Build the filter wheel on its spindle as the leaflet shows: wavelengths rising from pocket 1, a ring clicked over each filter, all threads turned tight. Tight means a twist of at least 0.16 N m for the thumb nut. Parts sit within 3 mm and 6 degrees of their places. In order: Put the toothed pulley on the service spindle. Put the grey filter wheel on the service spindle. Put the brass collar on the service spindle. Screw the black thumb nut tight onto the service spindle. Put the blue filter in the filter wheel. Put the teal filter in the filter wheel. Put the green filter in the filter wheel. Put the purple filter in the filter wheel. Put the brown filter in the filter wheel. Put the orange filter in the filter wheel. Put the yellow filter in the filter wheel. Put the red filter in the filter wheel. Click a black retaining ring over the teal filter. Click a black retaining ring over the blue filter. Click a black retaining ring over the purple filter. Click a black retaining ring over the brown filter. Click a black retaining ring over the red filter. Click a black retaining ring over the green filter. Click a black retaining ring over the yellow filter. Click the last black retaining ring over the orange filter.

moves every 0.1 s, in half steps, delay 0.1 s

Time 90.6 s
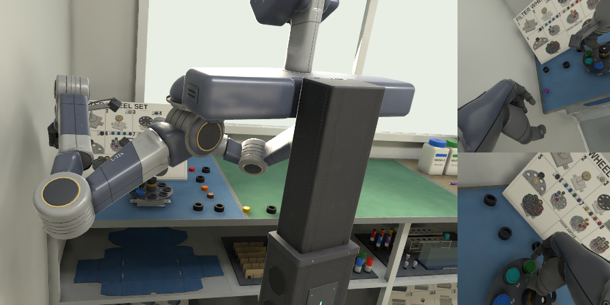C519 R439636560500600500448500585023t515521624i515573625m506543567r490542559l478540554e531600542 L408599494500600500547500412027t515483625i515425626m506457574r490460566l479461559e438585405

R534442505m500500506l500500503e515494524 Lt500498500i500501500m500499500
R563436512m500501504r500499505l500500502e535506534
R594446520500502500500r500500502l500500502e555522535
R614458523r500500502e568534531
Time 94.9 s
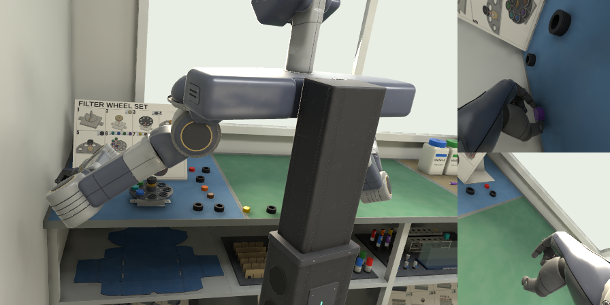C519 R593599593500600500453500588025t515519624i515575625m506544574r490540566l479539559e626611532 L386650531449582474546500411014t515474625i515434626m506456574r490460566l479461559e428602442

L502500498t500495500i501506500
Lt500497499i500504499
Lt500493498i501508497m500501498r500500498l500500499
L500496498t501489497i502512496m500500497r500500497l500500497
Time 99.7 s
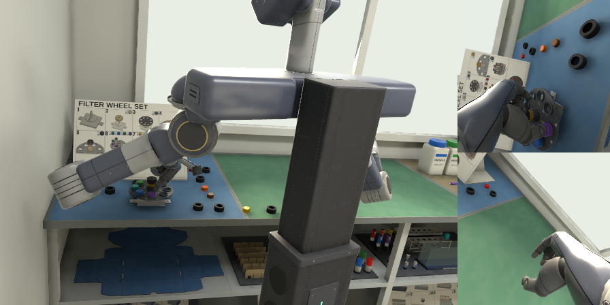C519 R593599593500600500453500588025t515519624i515575625m506544574r490540566l479539559e626611532 L462634547460591514467500406026t515482624i515425625m506456571r490459561l478460556e424597453

L587516564491522478500r500500502l500500502e515504589
L588518562491522478500r500500502e521502588
L586518562491522478500r500500502l500500502e526498585
L582520561491522480500r500500502l501500501e530496581
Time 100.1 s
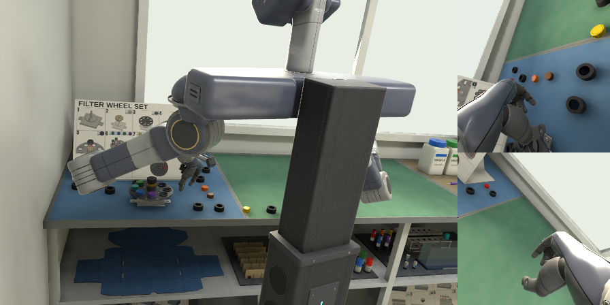C519 R593599593500600500453500588025t515519624i515575625m506544574r490540566l479539559e626611532 L484638563480597511450499413026t515482624i515425625m506457574r490459564l478460558e428597478

L574518558489520480500l501500501e533496574
L564518548489516480500r500501501e533496562
L542520533489510480500l500501501
L521520519489506482500
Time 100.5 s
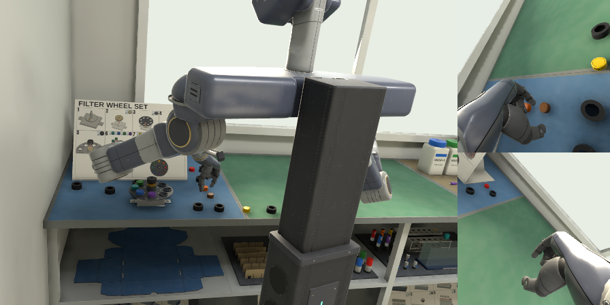C519 R593600593500600500453500588025t515519624i515575625m506544574r490540566l479539559e626611532 L499643573495600503440499420026t515482624i515425625m506457574r490460566l479461559e435596491

L509512507494504489500
hold
L498498498
hold
hold
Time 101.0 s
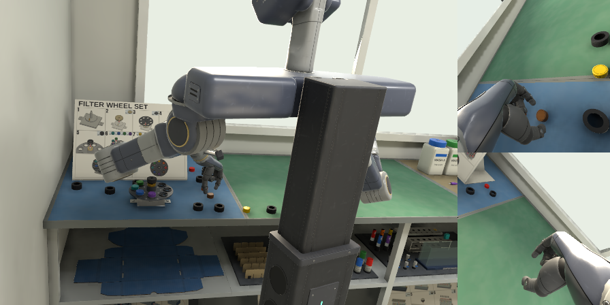C519 R593599593500600500453500588025t515519624i515575625m506544574r490540566l479539559e626611532 L500644574500600500439500421026t515482624i515425625m506457574r490460566l478461560e437597492

hold
L496500497
hold
L497500495
hold
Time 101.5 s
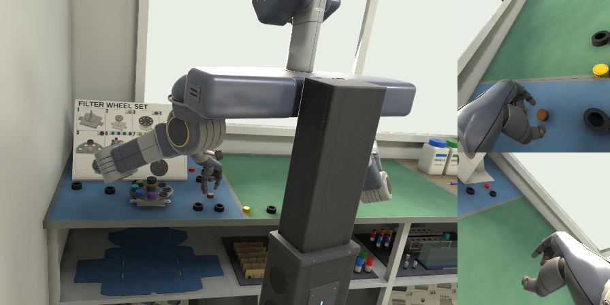C519 R593599593500600500453500588025t515519624i515575625m506544574r490540566l479539559e626611532 L500644574500600500439500421026t515482624i515425625m506457574r490460566l478461560e436597492

hold
hold
L502512498t500495500i500505500
L504522499
L502524498t500495500i500505500
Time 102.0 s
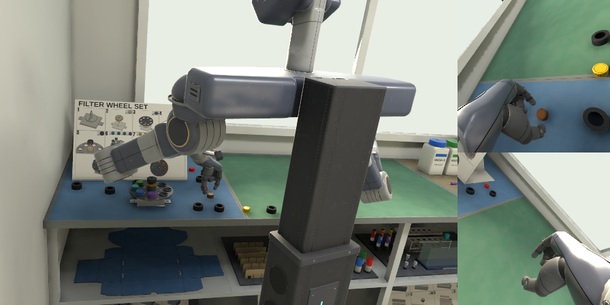C519 R593599593500600500453500588025t515519624i515575625m506544574r490540566l479539559e626611532 L500646574500600500439500421022t515479624i515428625m506457574r490460566l478461560e437598492

L500518498t500496500i500505500
L500510498t500496500i500505500
Lt500496500i500505500
Lt500496500i500505500
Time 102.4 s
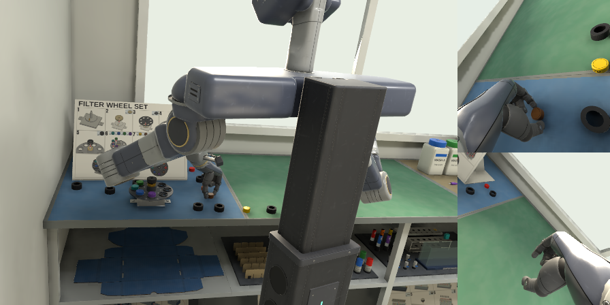C519 R593599593500600500453500588025t515519624i515575625m506544574r490540566l479539559e626611532 L500650575500600500439500421014t515474624i515433626m506457574r490460566l478461560e438600492

Lt500496500i500505500
Lt500499500i500502500
L499498496t500495498i501506498l501500499
L499480496t500490497i501511496m500500497r500500497l501500497
L495462495500504500500t501487496i502513496
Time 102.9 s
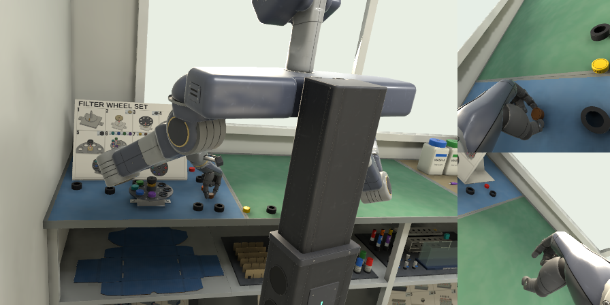C519 R593600593500600500453500588025t515519624i515575625m506544574r490540566l479539559e626611532 L500649574500600500439500421011t515472624i515436625m506457574r490460566l479461559e438599492

L476456482500520500500m500500497r500500497l501500497
L455460465500538500500t501487497m500500497r500500497l501499497e465476477
L436464452500550498500t501489498i501511497m500500497e463478466
L427470445500556498500t501488497i501512496m500500497r500500497l500500498e469484465
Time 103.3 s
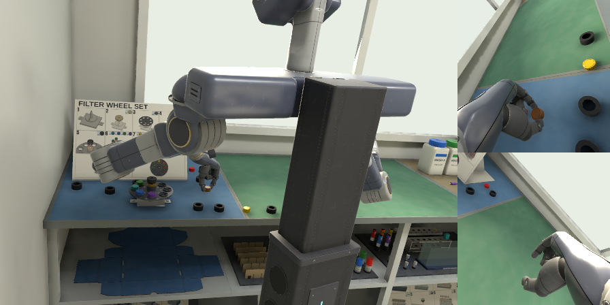C519 R593600593500600500453500588025t515519624i515575625m506544574r490540566l479539559e626611532 L494640570500600500424500434010t515471624i516437625m507456570r490460561l479461555e431595487

L424474442500558500500m500500497r500500497l500500498e474484470
L424476442500558500500m500500497l500500498e479482477
L424478442498558500500m500500497r500499498l500499498e482480483
L426478442498558500500e483478489
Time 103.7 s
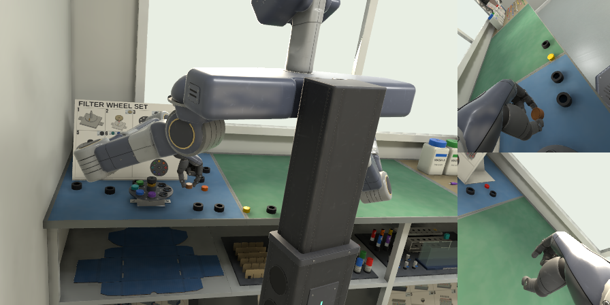C519 R593599593500600500453500588025t515519624i515575625m506544574r490540566l479539559e626611532 L477635558500600501404500472010t515472624i515437625m507456566r490460558l479460553e426591481

L431482447498554500500m500499498l500499499e485476494
L440488455498546500500r499499499l500499499
L460500470498532500500
L476512482500518502500
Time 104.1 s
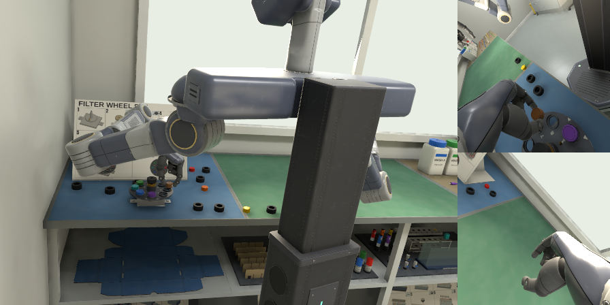C519 R593599593500600500453500588025t515519624i515575625m506544574r490540566l479539559e626611532 L464632547501600500400501508011t515471624i515437625m507455563r490459557l478459551e424588479

L491510491t501489497i501510497m500500499r500498499l500499499
Lt501493499i501506499
L501500496498500500500t501495499i501505499m500500501r500499500l500500501
Lm500500502r500500501
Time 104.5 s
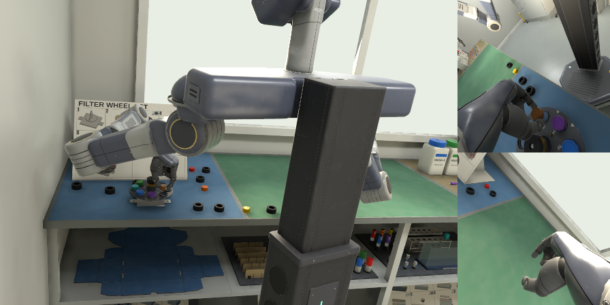C519 R593599593500600500453500588025t515519624i515575625m506544574r490540566l479539559e626611532 L462634546500600500401500514011t515472624i515436625m507455563r490457556l478458551e424588479

Lr500500502l501501502
Lm500500502
hold
hold
hold
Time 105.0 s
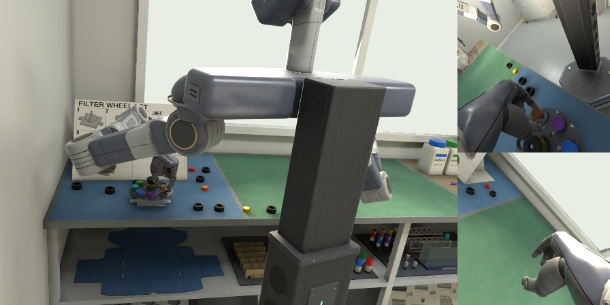C519 R593599593500600500453500588025t515519624i515575625m506544574r490540566l479539559e626611532 L462634546500600499401500514011t516472624i515436626m507456566r490457558l479459553e424588479

hold
L500508500
L500516500
L500516498
L500514498
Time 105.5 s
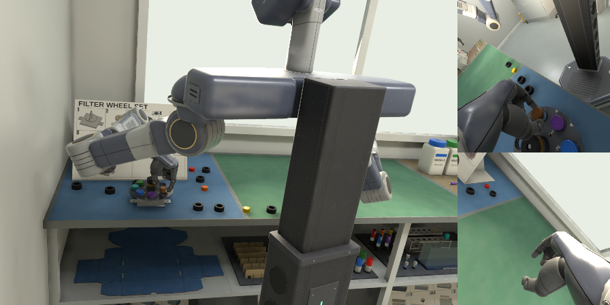C519 R593599593500600500453500588025t515519624i515575625m506544574r490540566l479539559e626611532 L462636546500600499401500514011t516472624i515436626m507456566r490457558l479459553e424589479

L500512498
L500508498
L500504498
L500502498
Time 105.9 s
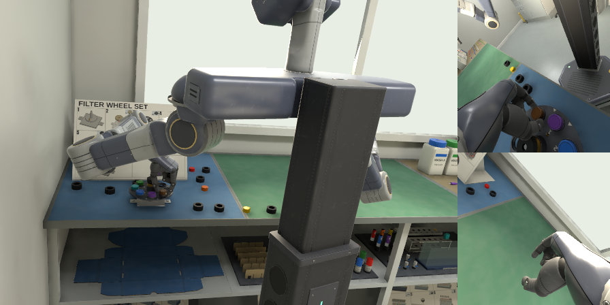C519 R593599593500600500453500588025t515519624i515575625m506544574r490540566l479539559e626611532 L462638546500600499401500514011t516472624i515436626m507456566r490457558l479459553e425590479

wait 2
L498500498t500497499i500503499
L498500498502502500500t499500500i500501500
Lt500502500i500499500
L500498498t500503500i500497500
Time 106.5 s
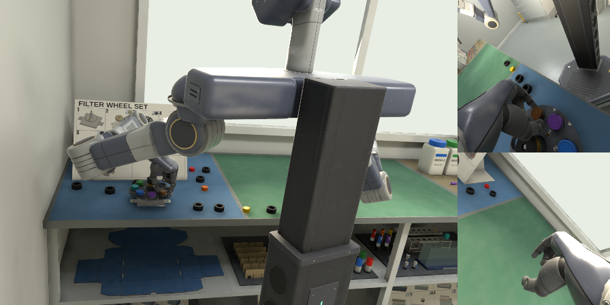C519 R593599593500600500453500588025t515519624i515575625m506544574r490540566l479539559e626611532 L462638546500600500401500514012t515472624i515435626m507455566r490457558l479459553e425590479

Lt500504500i500496500
L500494498t500507500i500491500m500500502r500500502l500500502
L500476498500498500500t500507500m500501505r500500503l500502503
L504458503500492500500m500500506r500502505l501502503e491478503
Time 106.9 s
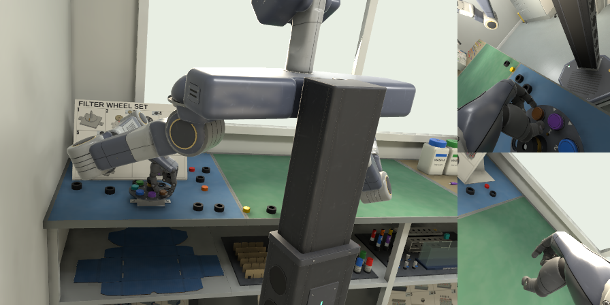C519 R593599593500600500453500588025t515519624i515575625m506544574r490540566l479539559e626611532 L462637546500600500401500514021t515478624i515428626m507456567r490458559l478459554e424590479

L519446523500476500500i500499500m499501505r500502504l501501503
L539444548500462500500m499500504r500502503l501501502
L560458574500452500500r500500502l500500502
L571476592500446500500r500500502l500500502e520488554
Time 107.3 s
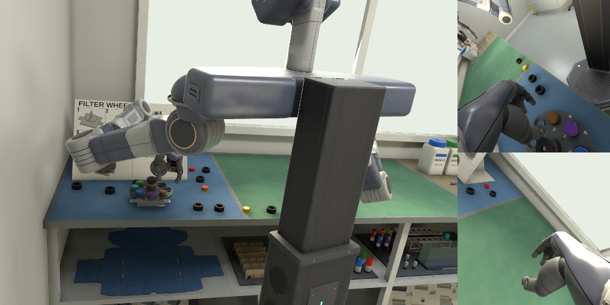C519 R593599593500600500453500588025t515519624i515575625m506544574r490540566l479539559e626611532 L468626554500600500400500493026t515482624i515425626m506457573r490460564l479461557e425586484

L574492596500444500500e526488558
L574504596502444500500e531492559
L573522594502444500500l500500501e538500556
L568540587502444500500e543506553
